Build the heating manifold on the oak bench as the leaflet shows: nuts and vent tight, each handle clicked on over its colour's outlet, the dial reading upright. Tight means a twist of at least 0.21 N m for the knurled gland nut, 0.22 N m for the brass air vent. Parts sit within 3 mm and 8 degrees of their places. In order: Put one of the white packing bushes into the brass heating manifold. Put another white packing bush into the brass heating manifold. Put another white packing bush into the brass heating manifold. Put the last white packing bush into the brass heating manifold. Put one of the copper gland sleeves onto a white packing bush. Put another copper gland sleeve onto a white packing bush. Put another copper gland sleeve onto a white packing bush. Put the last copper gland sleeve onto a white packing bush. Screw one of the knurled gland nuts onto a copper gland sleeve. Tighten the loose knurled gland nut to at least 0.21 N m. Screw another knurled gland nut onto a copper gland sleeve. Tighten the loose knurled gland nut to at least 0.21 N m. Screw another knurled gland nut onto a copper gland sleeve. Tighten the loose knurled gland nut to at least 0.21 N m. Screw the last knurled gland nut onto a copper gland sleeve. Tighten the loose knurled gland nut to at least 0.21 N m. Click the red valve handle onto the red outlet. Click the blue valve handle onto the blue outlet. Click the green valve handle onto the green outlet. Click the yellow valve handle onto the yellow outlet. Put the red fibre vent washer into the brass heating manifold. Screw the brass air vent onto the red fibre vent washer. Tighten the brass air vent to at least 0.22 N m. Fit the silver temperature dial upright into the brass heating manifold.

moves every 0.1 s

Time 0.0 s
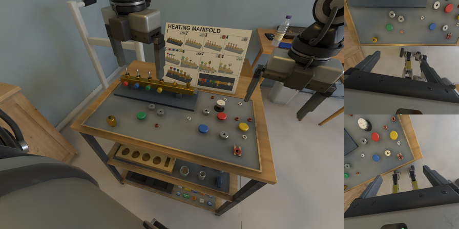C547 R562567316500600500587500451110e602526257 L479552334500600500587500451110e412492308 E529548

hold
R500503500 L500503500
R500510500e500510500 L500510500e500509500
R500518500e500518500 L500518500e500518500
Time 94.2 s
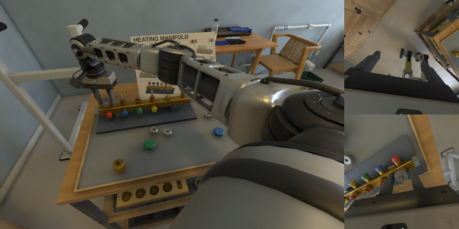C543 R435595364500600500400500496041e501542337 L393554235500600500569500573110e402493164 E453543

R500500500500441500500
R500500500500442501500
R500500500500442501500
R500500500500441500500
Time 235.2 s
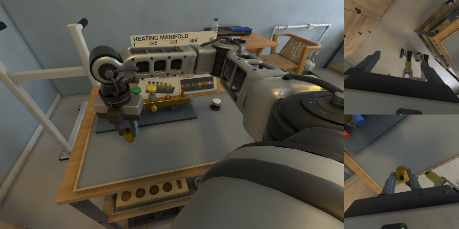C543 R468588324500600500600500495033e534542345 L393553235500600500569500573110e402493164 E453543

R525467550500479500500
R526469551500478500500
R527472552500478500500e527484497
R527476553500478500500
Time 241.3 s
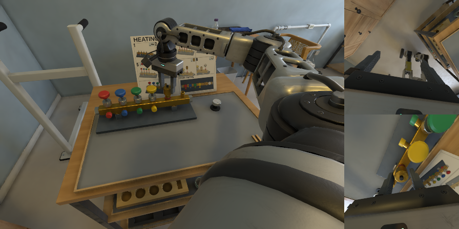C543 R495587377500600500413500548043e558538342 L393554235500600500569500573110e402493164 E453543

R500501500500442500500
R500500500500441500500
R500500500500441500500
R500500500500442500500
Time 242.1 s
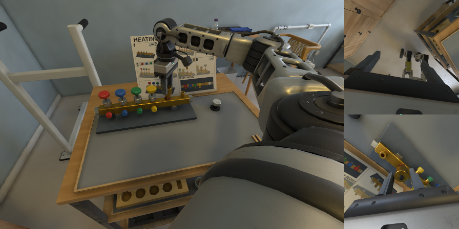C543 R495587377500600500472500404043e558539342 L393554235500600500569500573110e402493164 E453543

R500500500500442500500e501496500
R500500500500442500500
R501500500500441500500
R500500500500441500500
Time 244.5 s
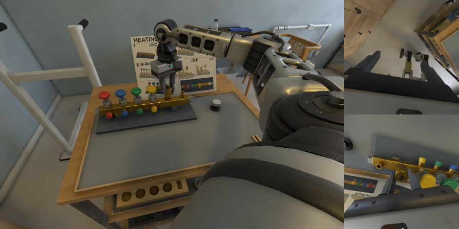C543 R495588377500600500414500449033e558539342 L393554235500600500569500573110e402493164 E453543

R500500500500558500500
R500500500500559500500
R500500500500559500500e499497501
R500500500500559500500
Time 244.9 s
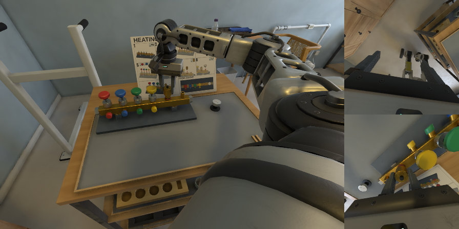C543 R495588377500600500406500534033e558539342 L393554235500600500569500573110e402493164 E453543

R500500500500559500500
R500500500500558500500
R500500500500558500500
R500500500500559500500
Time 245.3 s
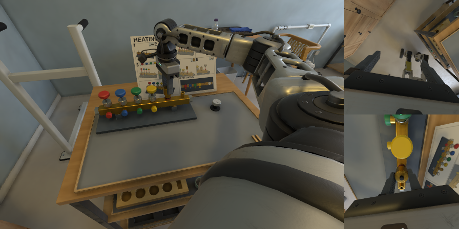C543 R495588377500600500468500595033e558539342 L393554235500600500569500573110e402493164 E453543

R500500500500555500500
R500500500500534500500
hold
R500500500500502500500
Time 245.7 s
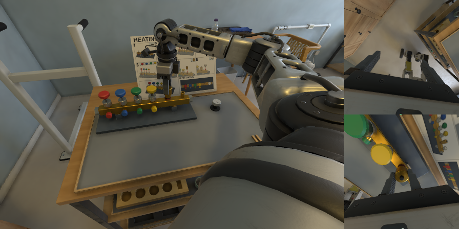C543 R495588377500600500520500598033e558540342 L393554235500600500569500573110e402493164 E453543

hold
hold
R500500500500475500510
R500500500500450500500
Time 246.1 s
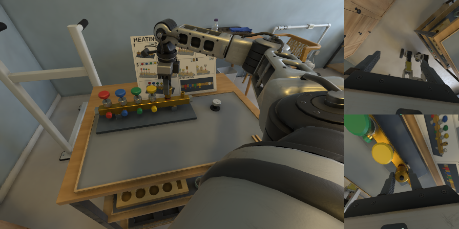C543 R495588377500600500505500600043e558540342 L393554235500600500569500573110e402493164 E453543

R500500500500442500500
R500500500500441500500
R500500500500441500500e501496500
R500500500500442500500
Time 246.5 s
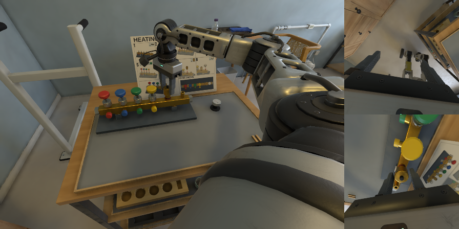C543 R495588377500600500425500567043e558539342 L393554235500600500569500573110e402493164 E453543

R500499500500442500500
R500500500500441500500
R500500500500441500500
R500500500500442500500
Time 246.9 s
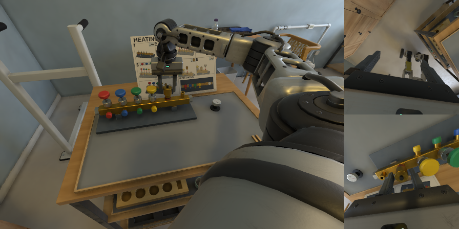C543 R495588377500600500401500484043e558539342 L393554235500600500569500573110e402493164 E453543

R500500500500442500500
R500500500500441500500
R500500500500441500500
R500500500500441500500
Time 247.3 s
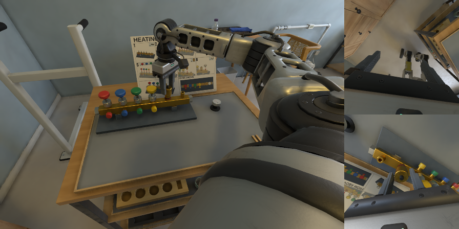C543 R495588377500600500451500413043e558539342 L393554235500600500569500573110e402493164 E453543

R500500500500442500500e501496500
R500500500500442500500
R500500500500441500500
R500500500500441500500
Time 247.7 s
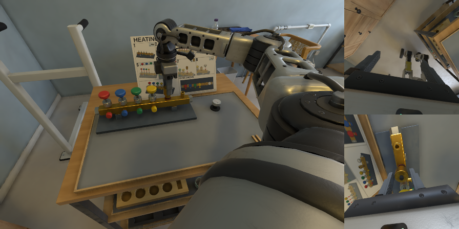C543 R495588377500600500538500407043e558538342 L393554235500600500569500573110e402493164 E453543

R500500500500442500500
R500500500499442500500
R500500500499441500500
R500500500500441500500
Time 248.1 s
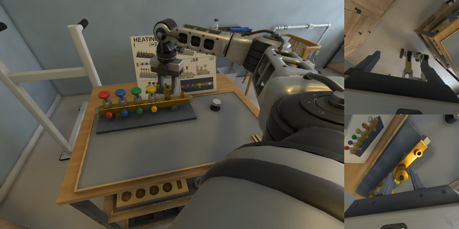C543 R495588377500600500596500471043e558538342 L393554235500600500569500573110e402493164 E453543

R500500500500442500500
R500500500500450500486
R500500500500491500500e501496500
R500500500500535500500
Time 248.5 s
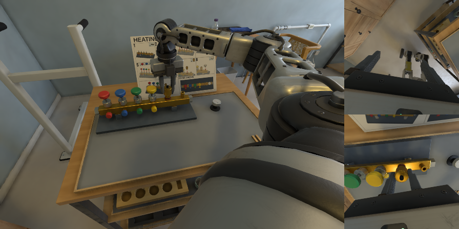C543 R495588377500600500596500528033e558538342 L393554235500600500569500573110e402493164 E453543

R500500500500555500500
R500500500500559500494
R500500500500559500500
R500500500500558500500
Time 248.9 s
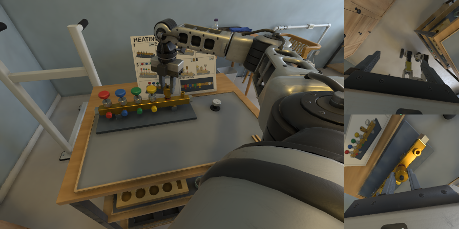C543 R495588377500600500583500445033e558538342 L393554235500600500569500573110e402493164 E453543

R500500500500558500500
R500500500500559500500
R500500500500559500500
R500500500500558500500
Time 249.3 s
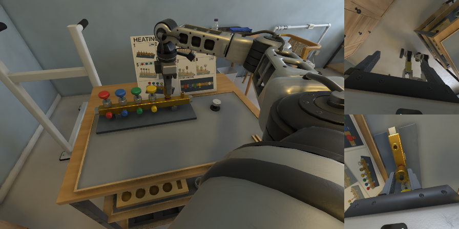C543 R495588377500600500509500400033e558539342 L393554235500600500569500573110e402493164 E453543

R500500500500558499500e500498500
R500500500500559499500
R500500500500559500500
R500500500500559500500
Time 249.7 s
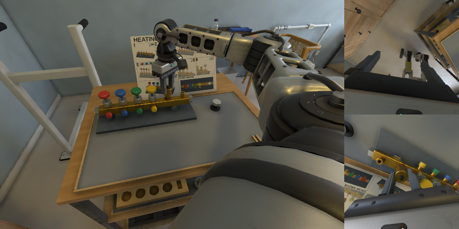C543 R495588377500600500428500430033e558539342 L393554235500600500569500573110e402493164 E453543

R500500500500559500500
R500500500500558500500
R500500500500558500500
R500500500500559500500
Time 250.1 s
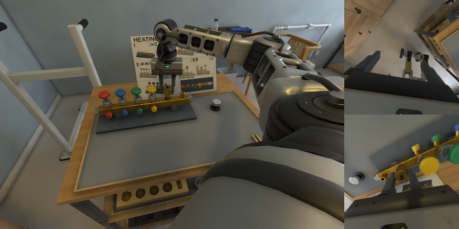C543 R495588377500600500401500512033e558539342 L393554235500600500569500573110e402493164 E453543

R500500500500559500500e500499500
R500500500500559500500
R500500500500559500500
R500500500500558500500
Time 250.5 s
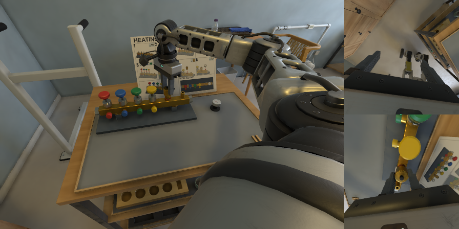C543 R495588377500600500448500585033e558540342 L393554235500600500569500573110e402493164 E453543

R500500500500558500500
R500500500500555500500
R500500500500534500500e499497501
R500500500500512500500
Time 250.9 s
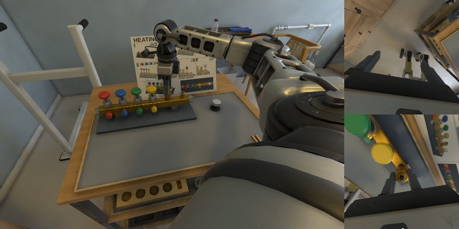C543 R495588377500600500518500598033e558540342 L393554235500600500569500573110e402493164 E453543

hold
hold
R500500500500475500510
R500500500500450500500
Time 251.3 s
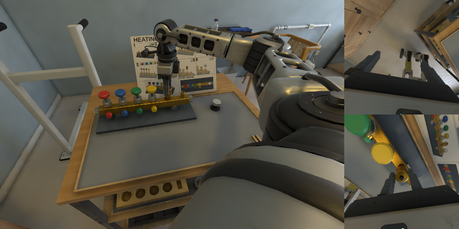C543 R495588377500600500505500600043e558539342 L393554235500600500569500573110e402493164 E453543

R500500500500442500500
R500500500500441500500
R500500500500441500500
R500500500500441500500
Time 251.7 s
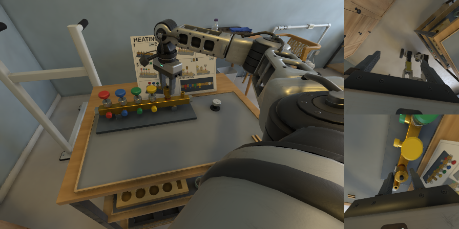C543 R495588377500600500425500567043e558539342 L393554235500600500569500573110e402493164 E453543

R500500500500442500500
R500500500500442500500
R500500500500441500500
R500500500500441500500e501495500
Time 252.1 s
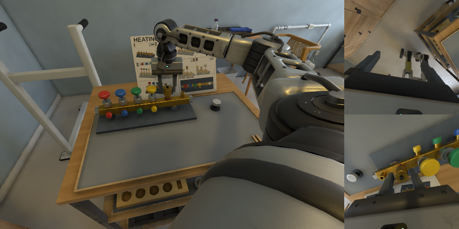C543 R495588377500600500401500483043e558540342 L393554235500600500569500573110e402493164 E453543

R500500500500442500500
R500500500500442500500
R500501500500441500500
R500500500500441500500
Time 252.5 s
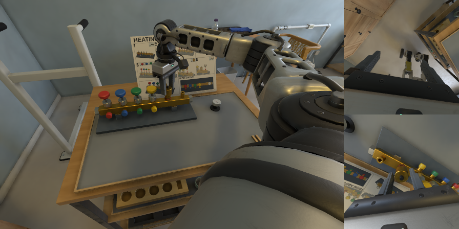C543 R495588377500600500451500413043e558539342 L393554235500600500569500573110e402493164 E453543

R500500500500441500500
R500500500500442501500
R500500500500442501500
R500500500500441500500
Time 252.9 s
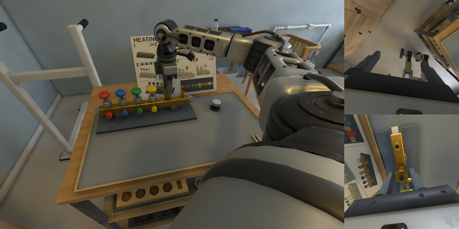C543 R495588377500600500538500407043e558539342 L393554235500600500569500573110e402493164 E453543

R500500500500441500500
R500500500500442500500
R500500500500442500500
R500499500500441500500e499496501
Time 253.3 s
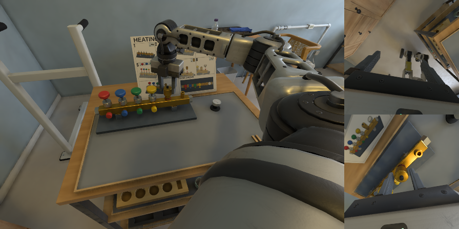C543 R495588377500600500596500472043e558539342 L393554235500600500569500573110e402493164 E453543

R500500500500441500500
R500500501500450500486
R500500500500491500500
R500500500500535500500
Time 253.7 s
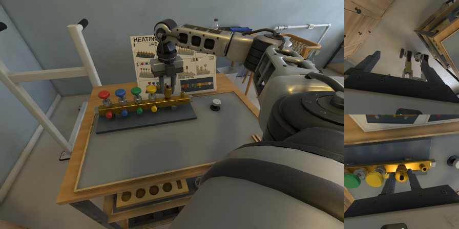C543 R495588377500600500596500528033e558538342 L393554235500600500569500573110e402493164 E453543

R500500500500555500500
R500500500500559500494
R500500500500559500500
R500500500500559500500
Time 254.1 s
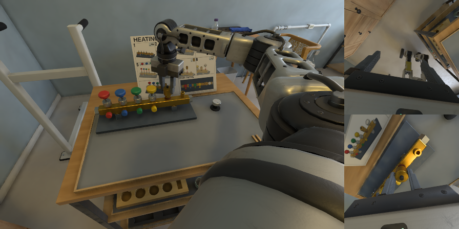C543 R495588377500600500584500445033e558539342 L393554235500600500569500573110e402493164 E453543

R499500500500559500500e500498500
R499500500500558500500
R499500500500558500500
R500500500500559500500
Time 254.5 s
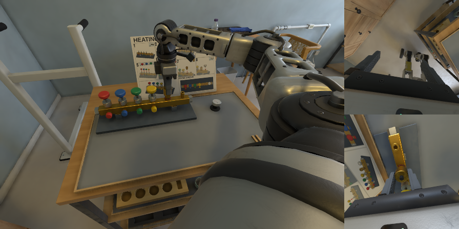C543 R495588377500600500510500400033e558539342 L393554235500600500569500573110e402493164 E453543

R499500500500559500500
R499500500500559500500
R499500500500559500500
R499500500500558500500
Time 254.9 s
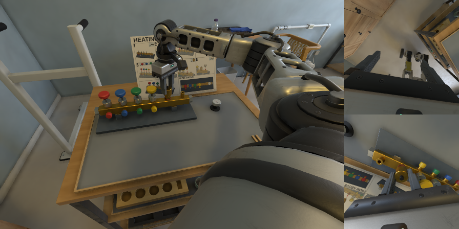C543 R495588377500600500428500431033e558539342 L393554235500600500569500573110e402493164 E453543

R499500500500558500500e500499500
R500500500500559500500
R500500500500559500500
R500500500500559500500
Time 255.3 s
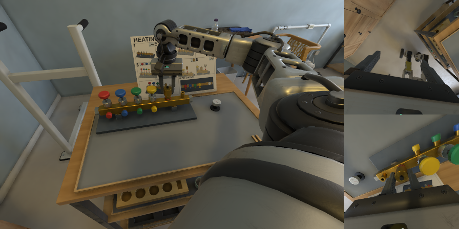C543 R495589377500600500401500513033e558539342 L393554235500600500569500573110e402493164 E453543

R500500500500559500500
R500500500500558500500
R500500500500558500500e501497500
R500500500500559500500
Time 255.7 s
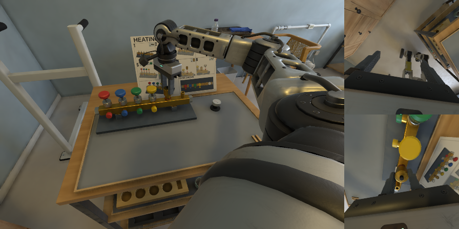C543 R495589377500600500447500585033e558539342 L393554235500600500569500573110e402493164 E453543

R500500500500559500500
R500500500500554500500
R500500500500534500500
hold
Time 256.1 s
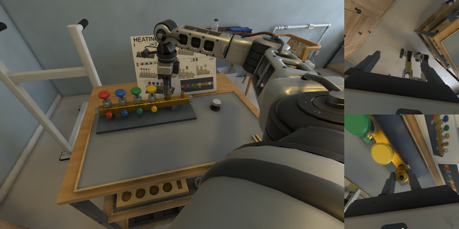C543 R495588377500600500518500598033e558540342 L393554235500600500569500573110e402493164 E453543

R500500500500502500500
hold
hold
R500500500500475500510
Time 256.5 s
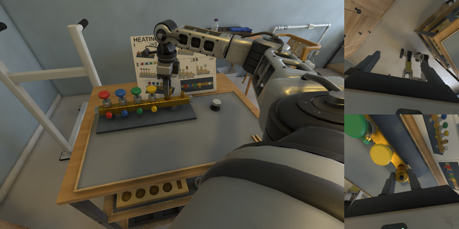C543 R495588377500600500515500599035e558540342 L393554235500600500569500573110e402493164 E453543

R500500500500451500500
R500500500500443500500
R500500500500442500500
R500500500500442500500
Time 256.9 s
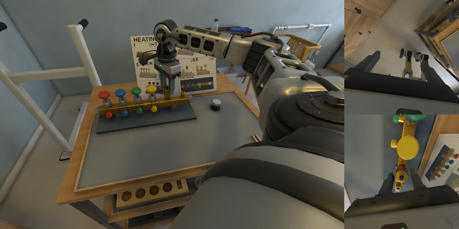C543 R495588377500600500434500575043e558540342 L393554235500600500569500573110e402493164 E453543

R500500500500442500500
R500500500500442500500e501495500
R500500500500442500500
R500499500500443500500
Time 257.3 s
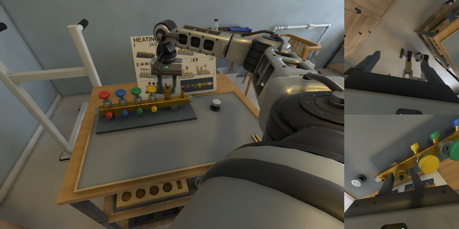C543 R495589377500600500400500497043e558539342 L393554235500600500569500573110e402493164 E453543

R500500500500443500500
R500500500500442501500
R500500500500442501500
R500500500500442500500
